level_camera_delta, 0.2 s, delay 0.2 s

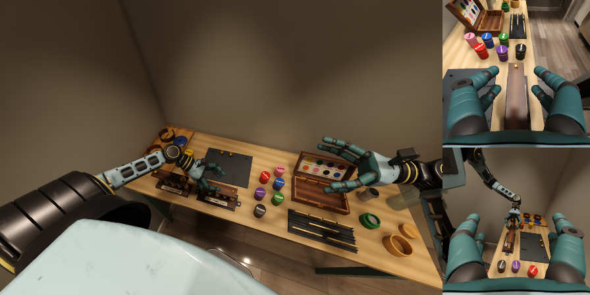R 284 338 218, -97 12 22, 20 -15 97, 112, tips 19 -66 131, 19 66 131, -19 66 131, -19 -66 131. L -14 580 287, 79 56 -24, -29 0 -96, 54, tips 19 35 131, 19 -35 131, -19 -35 131, -19 35 131. Base. Camera 748, 0 78 63, 100 0 0

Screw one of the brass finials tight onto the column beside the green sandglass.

R500500500500500500500 L501465500500500500501t500500500i500500500m500500500r500500500
